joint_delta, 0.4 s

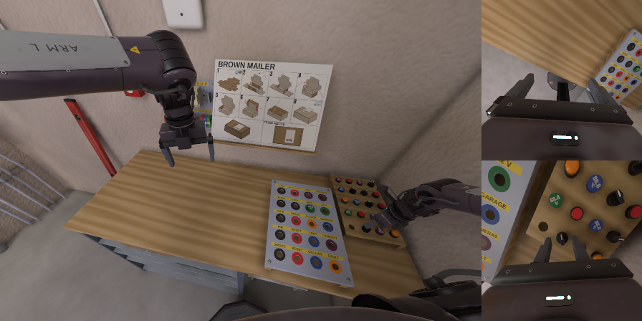R joints 3 102 -48 89 -35 14 -102, 335 -597 99, 17 4 -98, 22 -97 0, 41. L joints 131 14 -120 86 -75 41 157, 513 66 400, 0 0 -100, 0 -100 0, 110. Torso joints 873. Base. Camera 136 -18 738, 71 -13 -69, -18 -98 0

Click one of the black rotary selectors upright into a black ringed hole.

R496498491499511497497500 L500501501501500499501500 B500500500
